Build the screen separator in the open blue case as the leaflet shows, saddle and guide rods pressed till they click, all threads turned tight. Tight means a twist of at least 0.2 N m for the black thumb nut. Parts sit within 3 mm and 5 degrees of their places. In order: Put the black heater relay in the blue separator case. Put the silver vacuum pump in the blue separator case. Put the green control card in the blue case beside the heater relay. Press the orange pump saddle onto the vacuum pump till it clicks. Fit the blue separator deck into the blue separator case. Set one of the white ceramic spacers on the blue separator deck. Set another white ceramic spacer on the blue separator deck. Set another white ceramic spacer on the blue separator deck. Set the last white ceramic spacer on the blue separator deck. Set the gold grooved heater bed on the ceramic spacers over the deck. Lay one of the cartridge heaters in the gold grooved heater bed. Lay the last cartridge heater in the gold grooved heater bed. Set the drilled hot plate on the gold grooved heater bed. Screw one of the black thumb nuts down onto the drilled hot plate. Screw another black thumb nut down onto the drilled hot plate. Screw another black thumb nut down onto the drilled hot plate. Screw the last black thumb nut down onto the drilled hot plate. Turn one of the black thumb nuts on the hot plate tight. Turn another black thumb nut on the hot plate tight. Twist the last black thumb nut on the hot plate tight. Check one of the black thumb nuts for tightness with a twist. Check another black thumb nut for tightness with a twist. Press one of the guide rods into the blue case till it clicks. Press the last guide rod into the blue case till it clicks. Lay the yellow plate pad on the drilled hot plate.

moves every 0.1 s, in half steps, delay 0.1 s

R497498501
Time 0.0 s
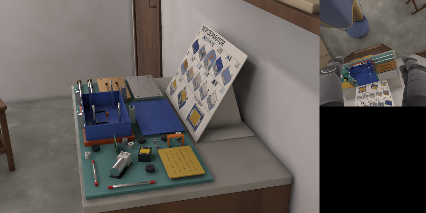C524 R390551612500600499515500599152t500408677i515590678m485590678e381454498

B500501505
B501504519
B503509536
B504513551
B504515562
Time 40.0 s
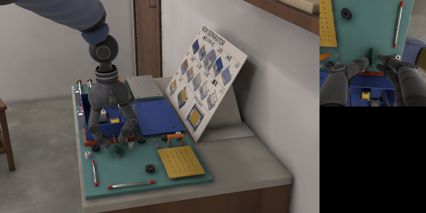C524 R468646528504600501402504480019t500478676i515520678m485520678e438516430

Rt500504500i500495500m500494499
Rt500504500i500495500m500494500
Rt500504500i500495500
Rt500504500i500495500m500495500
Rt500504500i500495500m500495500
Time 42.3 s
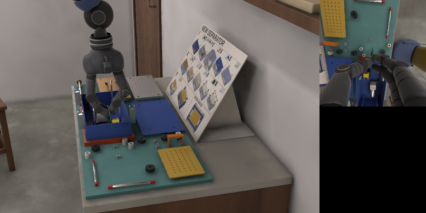C524 R464623536503600497402502479000t500489675i515508677m485507678e432502439

R456444584487500506500e498456603
R452474591487498508500e510472613
R457510582489498507500e522492603
R465540564492500506500e531512583
R479566535e541532552
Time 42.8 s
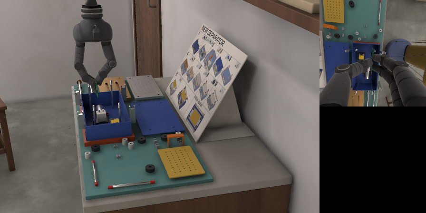C524 R453612557498599487403495478000t500489675i515508677m485507678e431492465

R489584513499500502500e546546526
R495584502
R497570501
R497548503
R495532502
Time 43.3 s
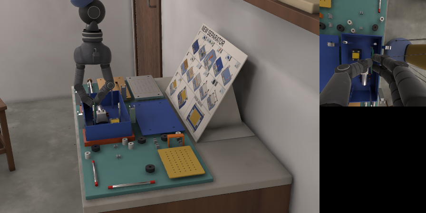C524 R450632561496599485403493479000t500489675i515508677m485507678e441501474

R497514501500500500500
hold
R497498501
hold
hold
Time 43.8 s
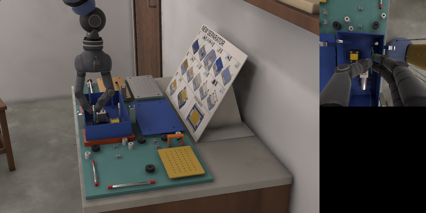C524 R450636561496599485403493478000t500489675i515508677m485507678e444504475

R499502502501500504500
R499506502499500508500
R497506501
R497504501i500486494m500482491
R497500501500500500500
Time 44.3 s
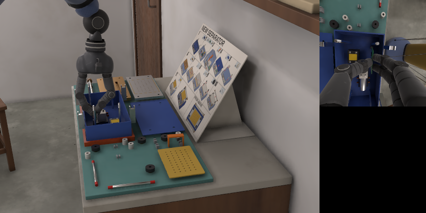C524 R450638562492598485403489479000t500489675i515508677m485507678e445506475

R497500501
R497500501
R497500501
R497500501
R497500501
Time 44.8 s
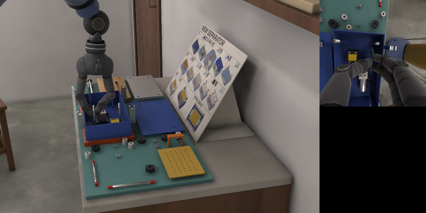C524 R450638561492598485403489479000t500489675i515508677m485507678e445507475

R497500501
R497500501
R497500501
R497500501
R497500501
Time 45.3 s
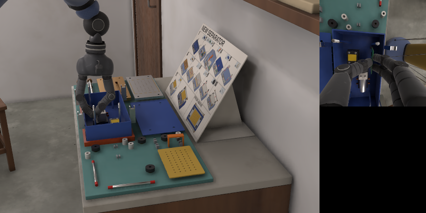C524 R450639561492598485403489479000t500489675i515508677m485507677e446507475

R497500501
hold
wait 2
R499498504
R501498504502500501500
R500498506e502502494
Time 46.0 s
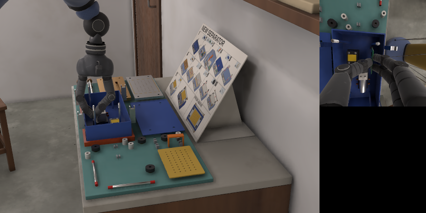C524 R450639561492599485403489479000t500489675i515508677m485507678e446507475

R498498506502500501500e501502496
Re501502496
hold
hold
R499498504502502501500
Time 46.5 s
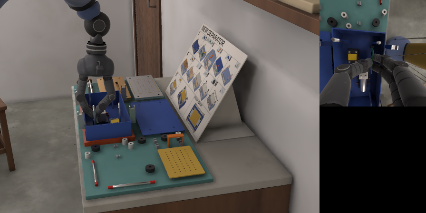C524 R450639562491599486403488478000t500489675i515508677m485507678e446507475

R497500501504502499500
R498500499506504500500
R496500499508502501500
R498500499508502503500
hold
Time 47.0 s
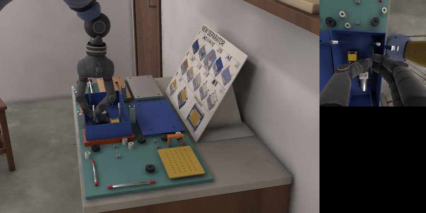C524 R450640562491599490403489480000t500489675i515508677m485507678e446509470

R499500502504500501500
R497500501504500499500
R497498501500500500500
hold
hold
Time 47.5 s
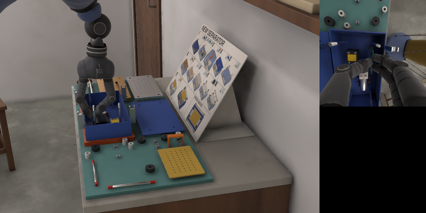C524 R450640561490599492403488479000t500489675i515508677m485507678e447510467

hold
hold
hold
R497498503504500499500
R499498504504498499500
R499498502503494499500
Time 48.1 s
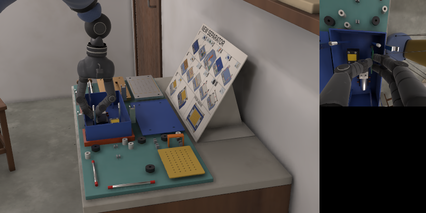C524 R450640561490599493403488479000t500489675i515508677m485507678e447510467

R501498504503492499500
R501498504502490501500
R501498503502490501500
R499500502504496501500
R497500501504502499500
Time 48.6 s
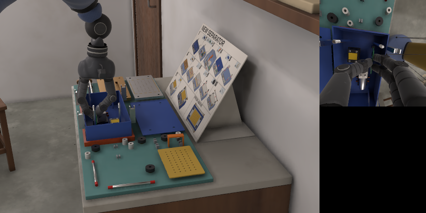C524 R451640561490599493405488472000t500489675i515508677m485507677e447510467

R496500499506506500500
R496500499508508501500
R496500499508506501500
R496500499507504498500
hold
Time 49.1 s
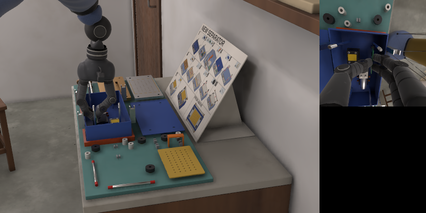C524 R451641561489599499403489476000t500489675i515508677m485507677e447513460

hold
R497498503
hold
hold
R497500503499498497500
